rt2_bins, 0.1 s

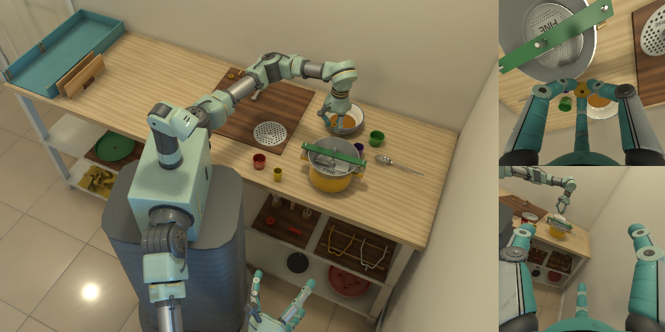R 380 -343 396, 37 92 -10, 93 -37 -4, 142, tips 0 -82 147, 71 41 147, -71 41 147. L 503 398 196, -1 0 -100, -98 19 1, 19, tips 0 17 146, 15 -8 146, -17 -10 146. Base. Camera 358 -790 1421, -9 62 -78, 99 12 -2

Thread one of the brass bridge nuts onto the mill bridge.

0 128 128 128 128 128 128 0 128 128 128 128 128 128 128 128 128 141 114 128 128 127 130 246 128 128 128 128 128 128 128 128 128 128 128 128
